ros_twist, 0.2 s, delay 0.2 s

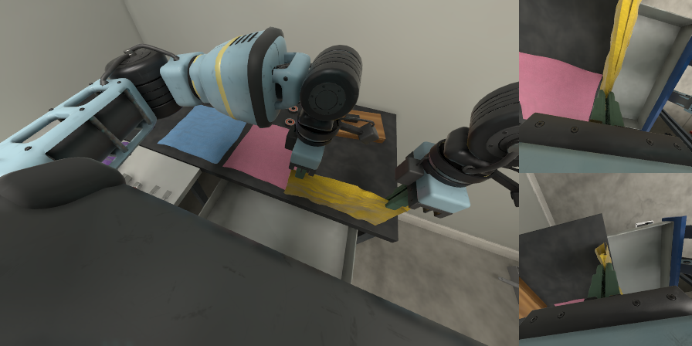R 434 -174 921, -1 0 -100, -100 -1 1, 3. L 432 24 921, 0 -1 -100, -100 0 0, 4. Base. Head 23 57. Camera 191 27 1257, 50 21 -84, 39 -92 0

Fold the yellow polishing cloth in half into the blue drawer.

right_twist: {linear: {x: -0.100, y: 0.049, z: -0.010}, angular: {x: -0.02, y: 0.01, z: 0.00}}
right_gripper: {position: 0.000}
left_twist: {linear: {x: -0.102, y: 0.050, z: -0.010}, angular: {x: 0.00, y: 0.00, z: 0.00}}
left_gripper: {position: 0.006}
cmd_vel: {linear: {x: 0.000, y: 0.000}, angular: {z: 0.00}}
head: {pan: 0.00, tilt: 0.00}
